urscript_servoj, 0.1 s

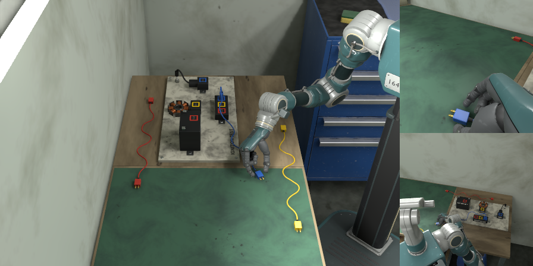R joints -18 18 18 123 39 -62 28, 431 -240 20, 23 52 -82, 92 -39 0, 19, tips 15 23 124, 15 70 126, 6 44 74, -10 40 66, -22 40 60. Torso joints 739. Base. Camera 1327 398 1096, -54 -54 -65, -71 71 -1
servoj([-0.3150, 0.3105, 0.3185, 2.1426, 0.6893, -1.0818, 0.4917])
rq_move(205)
set_thumb([0.015, 0.023, 0.124])
set_index([0.015, 0.070, 0.126])
set_middle([0.006, 0.044, 0.074])
set_ring([-0.010, 0.040, 0.066])
set_little([-0.022, 0.040, 0.060])
set_torso([0.739])
set_base([0.000, 0.000, 0.0000])

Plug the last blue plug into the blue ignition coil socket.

servoj([-0.3205, 0.3055, 0.3147, 2.1336, 0.6880, -1.0678, 0.4828])
rq_move(204)
set_index([0.015, 0.069, 0.126])
set_base([0.000, 0.000, -0.0005])
